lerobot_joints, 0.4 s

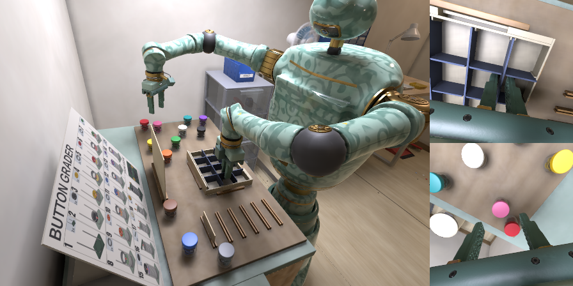R joints 113 61 -109 89 -114 101 -136, 515 -401 131, 0 0 -100, 76 65 0, 58. L joints 99 9 -105 104 113 -90 119, 384 -19 43, 0 0 -100, 7 100 0, 14. Torso joints 304. Base. Camera 729 470 552, -42 -72 -55, -89 45 9
{"right_j1.pos": 113.1, "right_j2.pos": 61.3, "right_j3.pos": -109.3, "right_j4.pos": 89.2, "right_j5.pos": -113.9, "right_j6.pos": 100.6, "right_j7.pos": -135.6, "right_grip.pos": 53, "left_j1.pos": 98.6, "left_j2.pos": 8.7, "left_j3.pos": -105.0, "left_j4.pos": 104.4, "left_j5.pos": 112.9, "left_j6.pos": -89.7, "left_j7.pos": 118.8, "left_grip.pos": 13, "t1.pos": 304.0, "forward.pos": 0.0, "left.pos": 0.0, "turn_left.pos": 0.0}

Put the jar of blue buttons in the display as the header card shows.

{"right_j1.pos": 113.1, "right_j2.pos": 61.2, "right_j3.pos": -109.3, "right_j4.pos": 89.1, "right_j5.pos": -113.9, "right_j6.pos": 100.6, "right_j7.pos": -135.5, "right_grip.pos": 53, "left_j1.pos": 101.9, "left_j2.pos": 11.9, "left_j3.pos": -102.5, "left_j4.pos": 104.9, "left_j5.pos": 118.1, "left_j6.pos": -92.7, "left_j7.pos": 111.3, "left_grip.pos": 13, "t1.pos": 304.0, "forward.pos": 0.0, "left.pos": 0.0, "turn_left.pos": 0.0}
